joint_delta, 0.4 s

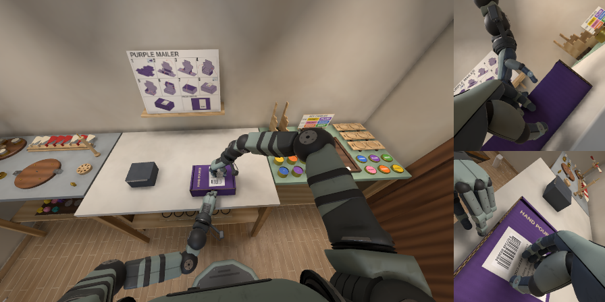R joints 98 12 49 74 23 -22 -90, 537 -19 90, -6 -12 -99, 24 96 -13, 32, tips 13 18 105, 17 60 106, 3 65 106, -11 61 103. L joints 23 27 87 100 -64 21 -154, 447 10 46, 68 -24 -70, -66 22 -72, 12, tips 13 -22 105, 13 -57 106, 5 -36 62, -8 -34 55. Torso joints 776. Base. Camera 132 -9 727, 66 -8 -75, -11 -99 0

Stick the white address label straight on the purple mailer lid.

R515526500596501559521501t500499500i500500500m501500500r500500500 L500500500500500500500499t500500500i500500499m500499500r500500500 B500500500
